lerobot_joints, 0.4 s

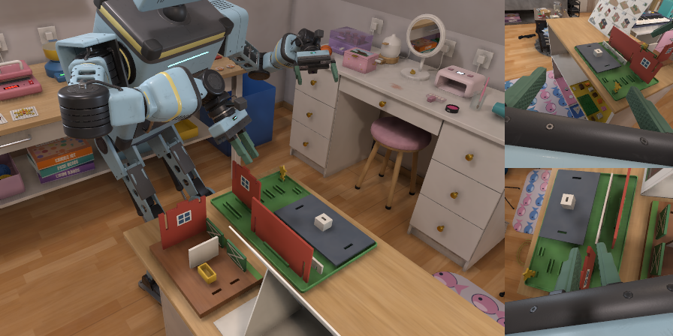R joints 129 42 -99 130 -125 78 86, 510 -130 966, 63 9 -77, 13 -99 -1, 23. L joints 20 49 31 131 -82 62 -31, 443 320 1021, 65 -69 -32, -75 -66 -9, 110. Torso joints 385. Base. Camera 1041 -848 1551, -48 66 -57, 79 61 4
{"right_j1.pos": 129.3, "right_j2.pos": 41.9, "right_j3.pos": -99.5, "right_j4.pos": 129.6, "right_j5.pos": -124.8, "right_j6.pos": 77.6, "right_j7.pos": 86.1, "right_grip.pos": 20, "left_j1.pos": 19.5, "left_j2.pos": 49.4, "left_j3.pos": 31.0, "left_j4.pos": 130.7, "left_j5.pos": -82.5, "left_j6.pos": 62.4, "left_j7.pos": -31.2, "left_grip.pos": 100, "t1.pos": 385.2, "forward.pos": 0.0, "left.pos": 0.0, "turn_left.pos": 0.0}

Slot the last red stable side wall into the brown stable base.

{"right_j1.pos": 126.0, "right_j2.pos": 28.0, "right_j3.pos": -99.4, "right_j4.pos": 125.7, "right_j5.pos": -125.1, "right_j6.pos": 92.8, "right_j7.pos": 108.4, "right_grip.pos": 20, "left_j1.pos": 19.0, "left_j2.pos": 49.6, "left_j3.pos": 30.9, "left_j4.pos": 130.8, "left_j5.pos": -82.4, "left_j6.pos": 61.9, "left_j7.pos": -31.4, "left_grip.pos": 100, "t1.pos": 386.8, "forward.pos": -0.1, "left.pos": 0.0, "turn_left.pos": 0.0}
